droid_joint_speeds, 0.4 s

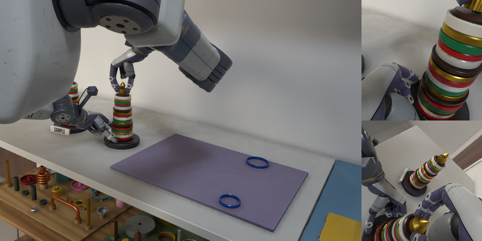R joints 62 20 -56 70 77 -71 -36, 637 -46 193, 0 -1 -100, 31 95 -1, 20, tips 13 28 124, 23 63 124, 7 63 124, -10 41 57, -22 42 51. L joints 36 19 -63 75 5 -31 102, 628 -20 28, 20 -68 -70, -96 -27 -2, 53, tips 21 -1 125, 18 -94 126, 6 -44 73, -10 -40 65, -21 -40 59. Torso joints 802. Base. Camera -427 -375 468, 94 11 -32, 14 -99 7

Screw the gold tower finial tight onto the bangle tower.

[-0.24, -0.04, 0.04, 0.63, -1.55, -0.27, 2.45, 0.95, 0.000, 0.000, 0.000, 0.000, 0.000, 0.000, 0.000, 0.000, 0.000, 0.001, 0.005, -0.002, 0.000, 0.000, 0.000, 0.00, 0.00, 0.00, 0.00, 0.00, 0.00, 0.00, 0.46, 0.000, 0.000, 0.000, 0.000, 0.000, 0.000, 0.000, 0.000, 0.000, 0.000, 0.000, 0.000, 0.000, 0.000, 0.000, 0.001, 0.000, 0.000, 0.000]
